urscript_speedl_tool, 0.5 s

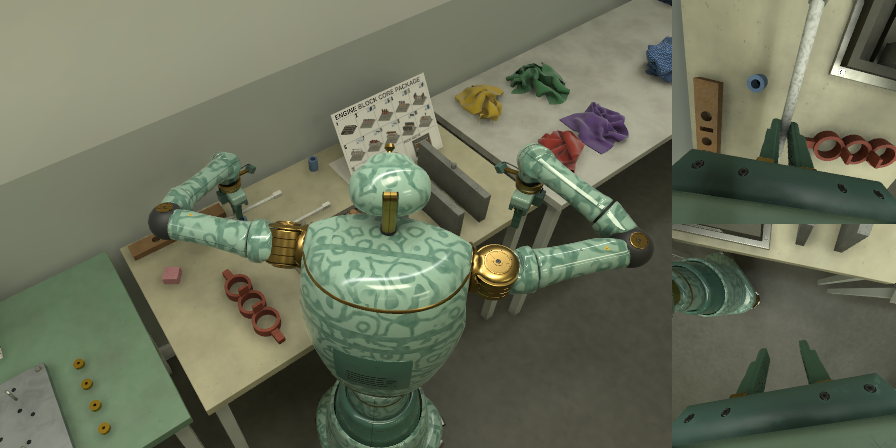R 454 1113 965, 2 100 0, 54 -1 84, 42. L -368 1257 1143, -1 100 1, 57 1 -82, 12. Base. Camera 2221, -3 76 65, 100 4 0

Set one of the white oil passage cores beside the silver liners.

speedl(in_tool([0.000, 0.000, 0.000, 0.00, 0.00, 0.00]), a=5) # right
rq_move(158) # right
speedl(in_tool([0.193, 0.142, -0.048, 0.00, 0.00, -0.01]), a=5) # left
rq_move(255) # left
set_base([0.000, 0.000, 0.000])
